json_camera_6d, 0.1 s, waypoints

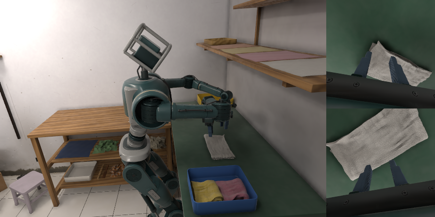R 298 154 1280, 13 95 29, -33 31 -89, 40. L 406 117 1371, 0 95 30, 30 28 -91, 40. Base. Camera 723, -7 -93 -36
{"right": {"position": [0.298, 0.154, 1.280], "rotation": [0.936, -0.022, -0.351, -0.327, 0.314, -0.891], "gripper": 0.040}, "left": {"position": [0.406, 0.117, 1.371], "rotation": [0.954, -0.091, 0.285, 0.300, 0.283, -0.911], "gripper": 0.040}, "base": [0.000, 0.000, 0.000]}

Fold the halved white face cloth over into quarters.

{"right": {"position": [0.294, 0.153, 1.295], "rotation": [0.952, -0.037, -0.303, -0.278, 0.309, -0.909], "gripper": 0.040}, "left": {"position": [0.404, 0.121, 1.373], "rotation": [0.968, -0.070, 0.240, 0.250, 0.280, -0.927], "gripper": 0.040}, "base": [0.000, 0.000, 0.000]}
